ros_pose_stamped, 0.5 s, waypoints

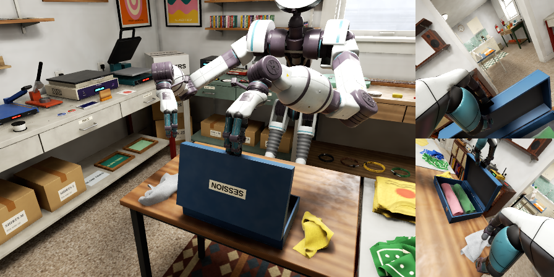R 761 -340 997, 1 1 -100, 83 56 1, 44, tips 21 26 153, 30 90 154, 6 90 154. L 957 22 1086, 25 0 -97, -97 4 -25, 27, tips 21 -34 153, 30 -82 155, 6 -82 155. Base. Camera 1655 294 1456, -80 -42 -42, -45 89 -2
right_pose: {position: {x: 0.7613, y: -0.3398, z: 0.9972}, orientation: {x: 0.468, y: 0.884, z: 0.005, w: 0.003}}
right_gripper: {position: 0.0440}
right_thumb: {thumb_x: 0.0212, thumb_y: 0.0259, thumb_z: 0.1531}
right_index: {index_x: 0.0302, index_y: 0.0905, index_z: 0.1544}
right_middle: {middle_x: 0.0060, middle_y: 0.0901, middle_z: 0.1544}
left_pose: {position: {x: 0.9573, y: 0.0225, z: 1.0860}, orientation: {x: -0.689, y: 0.714, z: -0.085, w: 0.091}}
left_gripper: {position: 0.0273}
left_thumb: {thumb_x: 0.0215, thumb_y: -0.0342, thumb_z: 0.1531}
left_index: {index_x: 0.0298, index_y: -0.0820, index_z: 0.1549}
left_middle: {middle_x: 0.0059, middle_y: -0.0818, middle_z: 0.1547}
base: {forward: 0.0000, left: 0.0000, turn_left: 0.000}

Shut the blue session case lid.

right_pose: {position: {x: 0.7610, y: -0.3397, z: 0.9969}, orientation: {x: 0.474, y: 0.881, z: 0.004, w: 0.003}}
right_thumb: {thumb_x: 0.0213, thumb_y: 0.0257, thumb_z: 0.1531}
right_index: {index_x: 0.0301, index_y: 0.0900, index_z: 0.1544}
right_middle: {middle_x: 0.0060, middle_y: 0.0893, middle_z: 0.1543}
left_pose: {position: {x: 0.9344, y: 0.0230, z: 1.0801}, orientation: {x: -0.685, y: 0.713, z: -0.104, w: 0.110}}
left_gripper: {position: 0.0277}
left_thumb: {thumb_x: 0.0208, thumb_y: -0.0339, thumb_z: 0.1530}
left_index: {index_x: 0.0298, index_y: -0.0822, index_z: 0.1547}
left_middle: {middle_x: 0.0060, middle_y: -0.0812, middle_z: 0.1541}
base: {forward: 0.0000, left: -0.0001, turn_left: 0.000}
